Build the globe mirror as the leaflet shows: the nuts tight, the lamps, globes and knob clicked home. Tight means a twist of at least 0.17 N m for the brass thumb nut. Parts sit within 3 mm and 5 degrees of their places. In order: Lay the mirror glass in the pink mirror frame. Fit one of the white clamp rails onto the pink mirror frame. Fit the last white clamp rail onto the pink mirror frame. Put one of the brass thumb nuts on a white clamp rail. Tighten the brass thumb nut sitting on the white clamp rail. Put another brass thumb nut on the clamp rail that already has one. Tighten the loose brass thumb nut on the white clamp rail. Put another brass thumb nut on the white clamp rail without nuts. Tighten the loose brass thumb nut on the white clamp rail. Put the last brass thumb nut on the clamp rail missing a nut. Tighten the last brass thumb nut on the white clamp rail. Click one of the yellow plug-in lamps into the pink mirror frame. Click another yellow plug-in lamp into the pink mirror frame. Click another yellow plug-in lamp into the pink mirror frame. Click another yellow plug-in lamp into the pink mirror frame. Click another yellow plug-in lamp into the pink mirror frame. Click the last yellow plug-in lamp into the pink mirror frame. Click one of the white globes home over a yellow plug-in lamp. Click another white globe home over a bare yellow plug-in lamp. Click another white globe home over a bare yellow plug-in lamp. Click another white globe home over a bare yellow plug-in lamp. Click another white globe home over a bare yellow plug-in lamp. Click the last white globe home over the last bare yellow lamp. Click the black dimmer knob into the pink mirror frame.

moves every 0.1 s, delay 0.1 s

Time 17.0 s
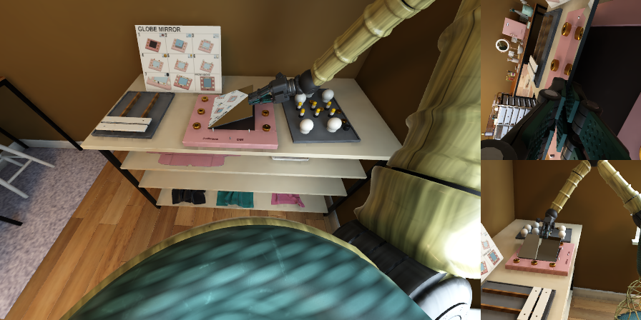C551 R510604415407536504536593501003e589486346 E481552

R500499500
R500500499499499502500
R500501499
R499501499498500501500
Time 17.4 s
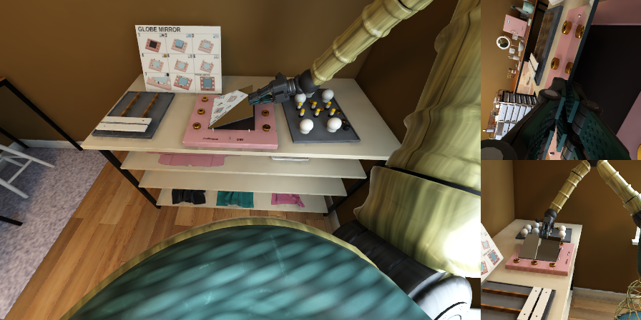C551 R510605416407535503535594501003e589487346 E481552

R499502499498500501500
hold
hold
hold
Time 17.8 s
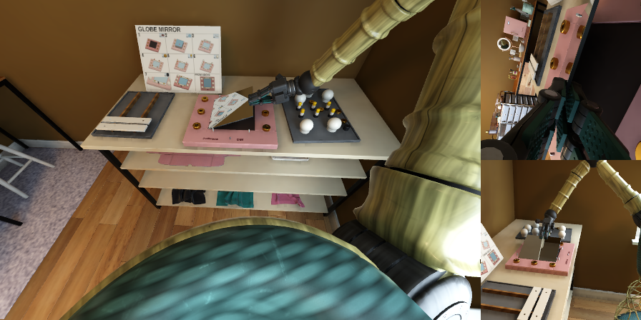C551 R510605416406535503535594499003e589488347 E481552

R498497498500500497500
R497496498500500491510
R496499498500500486500
R496502499500500484518e456476491
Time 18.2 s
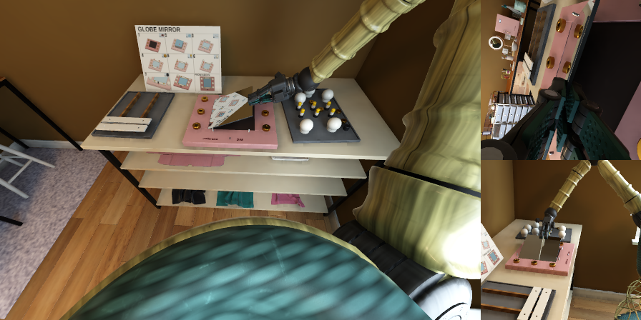C551 R510605415411545503545589498016e582482345 E481552

R498505500500500483500
R499507500500500483506
R498508500500499484500
R498509500499500484505
